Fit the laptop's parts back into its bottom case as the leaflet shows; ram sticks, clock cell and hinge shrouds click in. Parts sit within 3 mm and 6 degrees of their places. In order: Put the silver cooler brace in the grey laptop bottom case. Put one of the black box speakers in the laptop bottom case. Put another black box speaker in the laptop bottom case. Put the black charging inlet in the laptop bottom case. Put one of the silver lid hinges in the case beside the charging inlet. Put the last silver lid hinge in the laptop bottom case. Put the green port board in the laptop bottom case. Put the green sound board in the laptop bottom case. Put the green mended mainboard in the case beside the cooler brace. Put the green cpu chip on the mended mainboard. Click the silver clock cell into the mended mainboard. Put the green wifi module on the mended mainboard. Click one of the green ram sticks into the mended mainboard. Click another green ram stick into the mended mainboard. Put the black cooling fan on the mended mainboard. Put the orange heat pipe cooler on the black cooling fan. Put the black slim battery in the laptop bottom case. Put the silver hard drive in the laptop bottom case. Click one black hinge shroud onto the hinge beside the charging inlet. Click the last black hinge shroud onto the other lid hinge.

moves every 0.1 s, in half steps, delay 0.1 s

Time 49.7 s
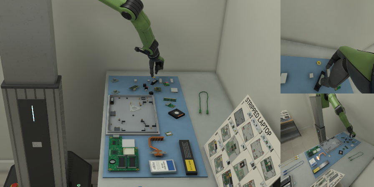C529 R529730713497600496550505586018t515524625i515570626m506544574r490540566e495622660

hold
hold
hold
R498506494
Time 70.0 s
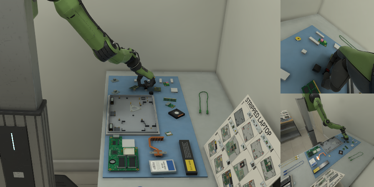C529 R518741692499600501600501503004t518532607i518560609m506543574r490540566e467659629

Rt500501497i501496497m500500497r500500497
R500498500
R500492500t500504499i500496499m500500497r500500497
R500484500500500498500m500500497r500500497
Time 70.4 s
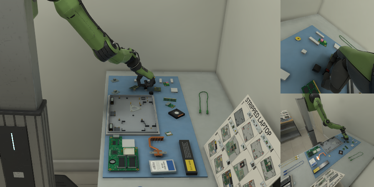C529 R518741691499600500600501503005t518532606i519560608m506543572r490540564e467659628

R498478500498500498500i500495498m500500497
R498472500496502496500m500500497r500500497
R500470502
R500476502498500496500m500500497r500501498
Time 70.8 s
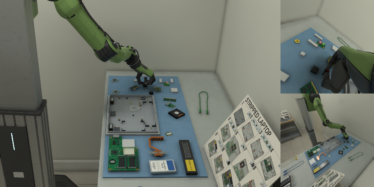C529 R518736691501600499600499503005t518532607i518559609m506543568r490540560e469658627

hold
hold
R500500500m500501499r500501499
hold
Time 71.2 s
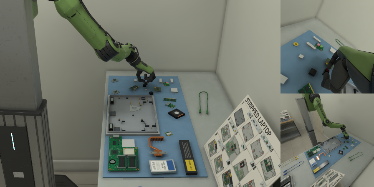C529 R518733691503600498600497503005t518532607i518559609m506544565r490542558e470657626

B499500495
B497500481
R500500498 B494500462
R500500494 B491500448
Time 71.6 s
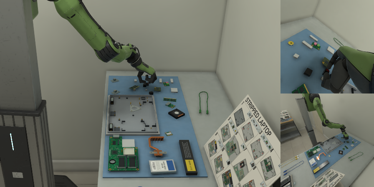C529 R522733683503600498600497497005t518532607i518559609m506544565r490542558e471657619

B490500443
B491500448
B494500461
B497500481
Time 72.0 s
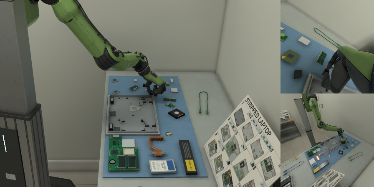C529 R531733656502600498598497483005t518532607i518559609m506544565r490542558e471657601

R500500506
R500498506
hold
hold
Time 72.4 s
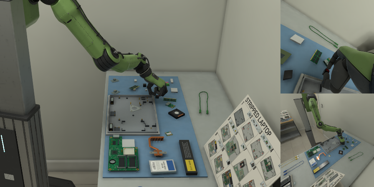C529 R531733655502600498598497482005t518532607i518559609m506544565r490542558e471657600

hold
hold
hold
R500498504502512500500
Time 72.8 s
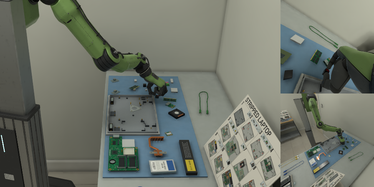C529 R531733655502600498598497482005t518532607i518559609m506544565r490542558e471657600

R500494506504524500500
R500492510506536500500
R497490512506544500500
R495490512506548502500
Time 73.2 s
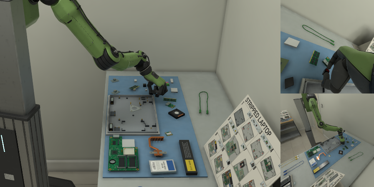C529 R531732657502600501593499463005t518532607i518559609m506544565r490542558e471658604

R493490512504548500500
R489490511504548502500
R483494511502548502500
R477496511502548502500
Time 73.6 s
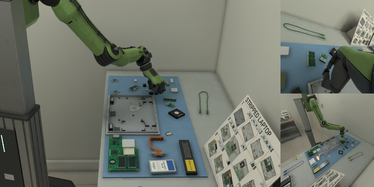C529 R529730660501600504571502430005t518532607i518559609m506544565r490542558e470658617

R473500511500550500500
R467504510498550502500
R461506510496548502500
R455510510496546500500
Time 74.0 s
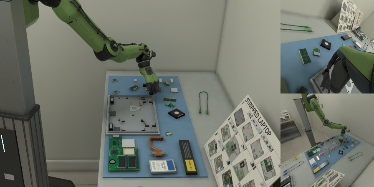C529 R523731662502600503545502411005t518532607i518559609m506544565r490542558e469657626

R455510510494544498500
R462508508494536500500
R472506507496526500500
R484504503498514500500
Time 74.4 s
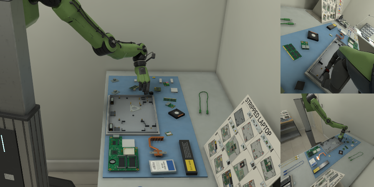C529 R514733664503600499516498401005t518532607i518559609m506544565r490542558e466656637

R492502502498506500500
hold
R498500500500500500500
R500500500
hold
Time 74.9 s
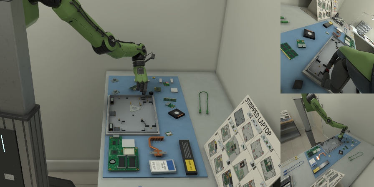C529 R513733664503600498513498401005t518532607i518559609m506544565r490542558e465656638

R500502500
R500508500502498500500
R500516502504498500500
R500520500
R500520500504500502500
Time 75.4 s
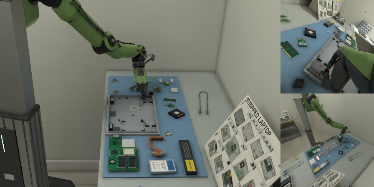C529 R513735664503600500514500401005t518532607i518559609m506544565r490542558e465656639

R500516500
R500512502
R500506500502500500500
hold
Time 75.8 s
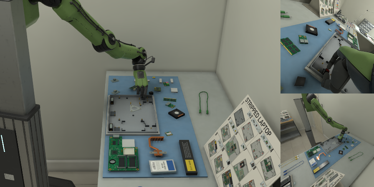C529 R513739664502600501514501401005t518532607i518559609m506544565r490542558e465654641

hold
Ri501496498
Rt500501499i500499499
Rt500499500i500501500
Rt500497501i500502500
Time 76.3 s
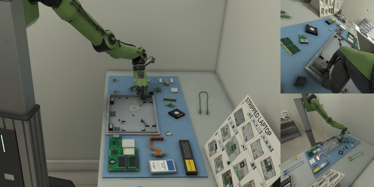C529 R513739664502600502514501401005t518532607i518560608m506544565r490542558e465654641

Rt500496501i500504500
R500500500t500499500i500504500m500499504r500499503
Rm500500506r500499505
Rm500500506r500499506
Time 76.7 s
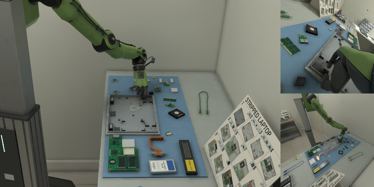C529 R514739664502600502514501401009t518529607i518564608m506544568r490541560e465654641

R500498500i500500499m500500505r500499505
R500494500500500498500
R498486500498498498500m500500502
R496478500498498496500r500500501
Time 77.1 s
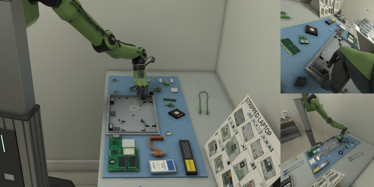C529 R514737664503600501514501401009t518530607i518564608m506544573r490540565e465655640

R494472500498498494500m500500501
R486472497498498494500
R482476497498500496500
R486486497498500498500
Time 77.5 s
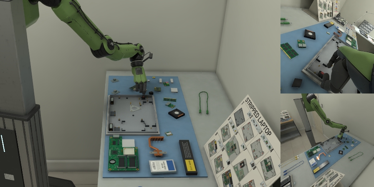C529 R512732664507600500516499401009t518530607i518564608m506544574r490540566e464658634

hold
R498500500500500500500
hold
hold
B499500501
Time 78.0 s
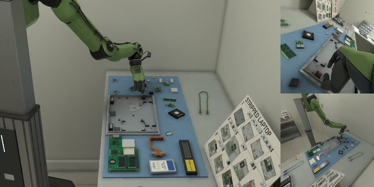C529 R511731663508600500516499401009t518530607i518564608m506544574r490540566e463659632

B490500510
B475499525
R498498498 B462499539
B457498542
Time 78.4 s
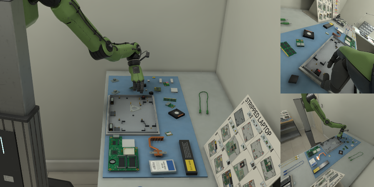C529 R506732665507600500521498402009t518530607i518564608m506544574r490540566e459659629

B461499538
R500500502 B475499524
R504504506
hold
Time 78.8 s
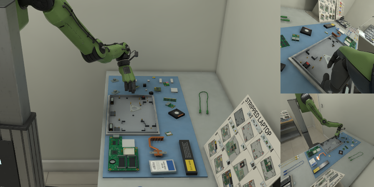C529 R497731661508600502529499404009t518530607i518564608m506544574r490540566e455659624

R502504506
hold
hold
hold
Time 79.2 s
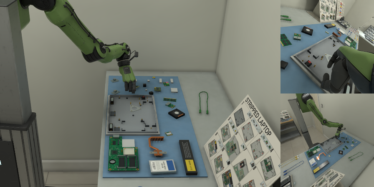C529 R498731662507600501529499404009t518530607i518564608m506544574r490540566e455659625

hold
hold
R508502502502488502500
R518504501506476504500
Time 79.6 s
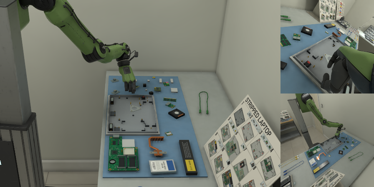C529 R498731662507600501529499404009t518530607i518564608m506544574r490540566e455659624

R528506501508462506500
R532508506508452506500
R532506510506444506500
R527504511504442506500
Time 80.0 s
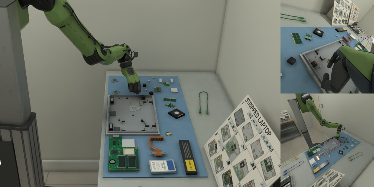C529 R503733663502600506552504415009t518530607i518564608m506544574r490540566e457660619

R522502509502440504500
R515500511502440502500
R507498512500440500500
R503498514500440500500
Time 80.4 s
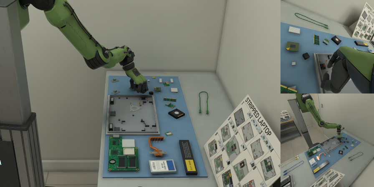C529 R507733666496600507583508445009t518530607i518564608m506544574r490540566e460661610

R493500516500438500500
R487500515498440498500
R479500517498440498500
R471502519500440496500
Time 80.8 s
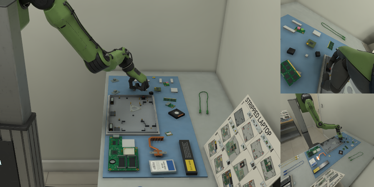C529 R506733669494600503599506492009t518530607i518564608m506544574r490540566e461661600

R461506518500440496500
R453508520498440496500
R443510521498440496500
R435510523500440496500
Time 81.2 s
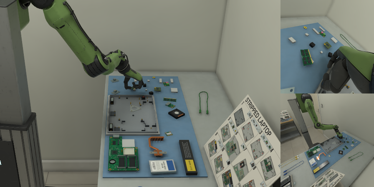C529 R497734673496600500593504536009t518530607i518564608m506544574r490540566e459663594

R429510521502444496500
R429510519502450494500
R441508513502462496500
R459506510502474496500
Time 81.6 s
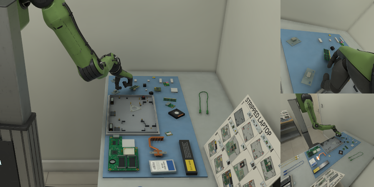C529 R485735676500600499575501566009t518530607i518564608m506544574r490540566e455665590

R476504507500486498500
R488502501500494500500
hold
hold
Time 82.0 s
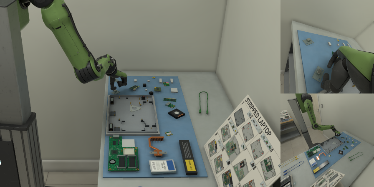C529 R479736678502600500566499575009t518530607i518564608m506544574r490540566e452666589

R498500500500500500500
hold
R498502502
R494506506500500502500
R488510509500498502500
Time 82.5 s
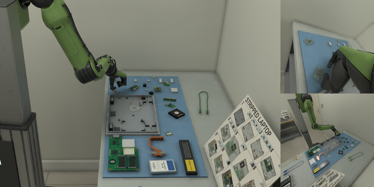C529 R479736678501600500566499575009t518530607i518564608m506544574r490540566e452667589

R485514511500498502500
R488518509502500504500
R494518504
R498514500
